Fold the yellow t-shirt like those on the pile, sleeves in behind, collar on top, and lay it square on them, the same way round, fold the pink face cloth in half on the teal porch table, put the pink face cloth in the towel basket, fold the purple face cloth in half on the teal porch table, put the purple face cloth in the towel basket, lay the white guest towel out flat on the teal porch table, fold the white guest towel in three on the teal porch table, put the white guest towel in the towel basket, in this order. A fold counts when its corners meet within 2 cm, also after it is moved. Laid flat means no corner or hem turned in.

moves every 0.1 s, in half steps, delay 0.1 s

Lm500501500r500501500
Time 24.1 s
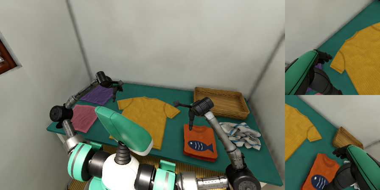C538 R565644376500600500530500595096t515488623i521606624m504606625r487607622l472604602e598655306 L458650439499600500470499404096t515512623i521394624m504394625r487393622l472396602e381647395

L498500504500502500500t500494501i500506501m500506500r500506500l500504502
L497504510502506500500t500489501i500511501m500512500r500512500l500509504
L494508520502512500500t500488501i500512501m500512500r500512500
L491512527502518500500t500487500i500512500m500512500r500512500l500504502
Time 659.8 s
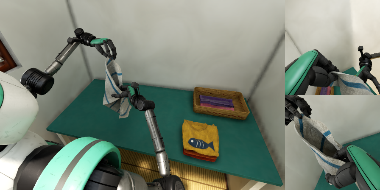C538 R466615401406525522523500597024t515527624i521566625m504567625r487567622l472568609e522636289 L463575423551577461425562524000t515460625i525451625m503452626r488453622l473451610e388580380

R508504497
R508506497
R508504497
R508504497
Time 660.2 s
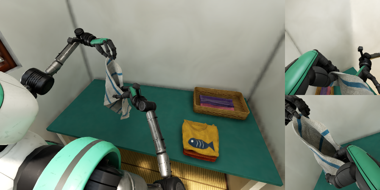C538 R467616400406525522523500597024t515527624i521566625m504567625r487567622l472568609e523636288 L463575423551577461425562524000t515460625i525451625m503452626r488453622l473451610e388580380

R506502497
R504502496
hold
hold
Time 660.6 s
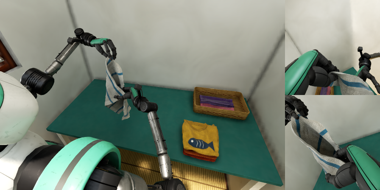C538 R469617400406525522523500597024t515527624i521566625m504567625r487567622l472568609e523636287 L463575423551577461425562524000t515460625i525451625m503452626r488453622l473451610e388580380

R500500500
hold
hold
hold
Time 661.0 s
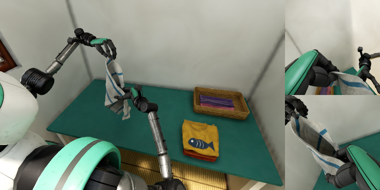C538 R469617400406525522523500597024t515527624i521566625m504567625r487567622l472568609e523636287 L463575423551577461425562524000t515460625i525451625m503452626r488453622l473451610e388580380

R500498500t500501500r500499500l500499500
R502498502t500503499r500495500l500495500
R502500504t501510497i500496499m500498499
R500500504t500504500i500496500m500496500
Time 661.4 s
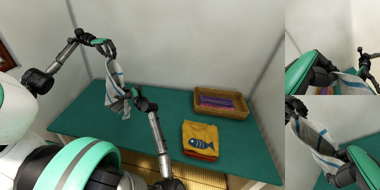C538 R469617400406525522523500597017t515533623i521564625m504566624r487563622l472564609e523636287 L463575422551577461425562524000t515460625i525451625m503452626r488453622l473451610e388580380

R500500504r500498500
Rt500499502i500498501m500497501r500497500l500498500
R502498502t500502500i500496500m500496500
R502498504t500504499i500498500m500499500r500496500l500496500
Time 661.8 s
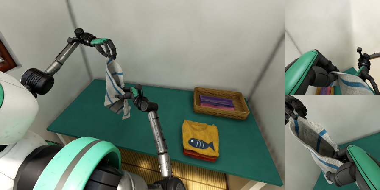C538 R469616401406525522523500597012t515534624i521560625m504561625r487560622l472562609e523636288 L463575422551577461425562524000t515460625i525451625m503452626r488453622l473451610e388580380

Rt501511497i500494498m500497499r500496500l500496500
R500500504t500503500i500496500m500496500r500496500l500496500
R502500504r500495500l500494500
R502500504t499499502i500498501m500496501r500495500l500494500
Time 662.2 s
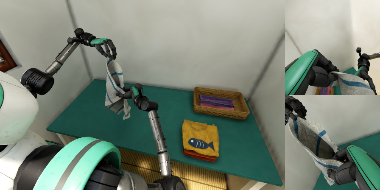C538 R469617402406525522523501597004t515538624i521557625m504558625r487555622l472557610e523636289 L463575423551577461425562524000t515460625i525451625m503452626r488453622l473451610e388580380

Rt500502501i500496500m500495500r500495500l501494500
Rt500504500i500495500m500495500r500495500l501494500
Rt500506500i500494500m500494500r500495500
Rt500507500i500493499m500494500
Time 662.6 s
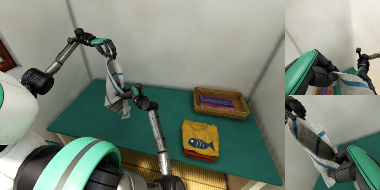C538 R470617402406525522523500597001t515538625i521554626m504553626r487549622l472549610e523636289 L463575423551577461425562524000t515460625i525451625m503452626r488453622l473451610e388580380

Rt500506499i500492498m500494499
Rt501513496i499491497m500495498
Rt502523492i498486495m501493496
Rt502530488i498483493m501492495
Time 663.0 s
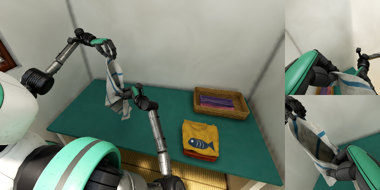C538 R470617402406525522523500597000t515538626i522553626m504551627r487547622l473549610e523636289 L463575423551577461425562524000t515460625i525451625m503452626r488453622l473451610e388580380

hold
Rt502530488m501491495
Ri492487495
hold
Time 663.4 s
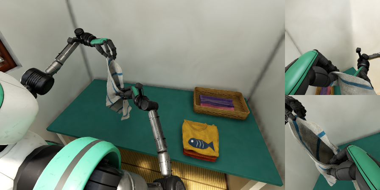C538 R470617402406525522523500597000t515541626i528551626m504552626r487547622l473549610e523636289 L463575422551577461425562524000t515460625i525451625m503452626r488453622l473451610e388580380

hold
Ri493485494
hold
Rt504527489
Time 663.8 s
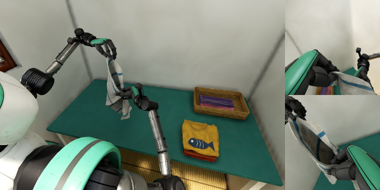C538 R470617402406525522523500597000t512541625i517554626m504551626r487547622l473549610e523636289 L463575422551577461425562524000t515460625i525451625m503452626r488453622l473451610e388580380

Ri501482493
hold
hold
hold
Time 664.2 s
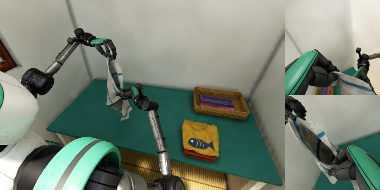C538 R470617402406525522523500597000t513540626i518554626m504551627r487547622l473549610e523636289 L463575423551577461425562524000t515460625i525451625m503452626r488453622l473451610e388580380

hold
hold
hold
hold
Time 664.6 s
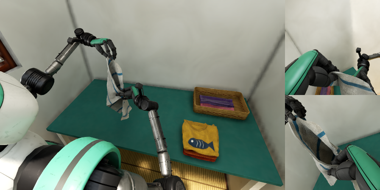C538 R470617402406525522523500597000t513540626i519554626m504552627r487547622l473549610e523636289 L463575423551577461425562524000t515460625i525451625m503452626r488453622l473451610e388580380

hold
hold
hold
hold
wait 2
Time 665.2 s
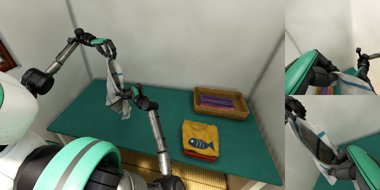C538 R470617402406525522523500597000t513540626i519554626m504552627r487547622l473549610e523636289 L463575423551577461425562524000t515460625i525451625m503452626r488453622l473451610e388580380

hold
hold
hold
hold
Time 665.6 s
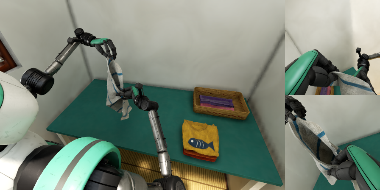C538 R470617402406525522523500597000t513540626i519554626m504552627r487547622l473549610e523636289 L463575423551577461425562524000t515460625i525451625m503452626r488453622l473451610e388580380

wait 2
R502498502502500498500 L498500504500496500500
R506498505502500496500 L497500508500494502500
R509496509503502492500 L495502512500490502500
R513496513505502488500 L495502514500486500500
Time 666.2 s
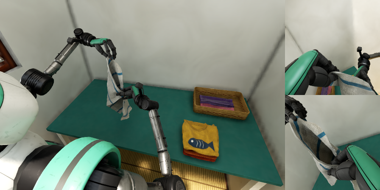C538 R471616403406527523523498597000t513540626i519554626m504552627r487547622l473549610e523635290 L462575424552577464424561521000t515460625i525451625m503451626r488453622l473451610e386582380

R517494516505502486500 L492504519500482500500
R518492518505500484500 L492504521500480502500
R520492518506500482500 L490504523500480502500e470516503
R520490520508502483500 L492506521500480502500e468514503
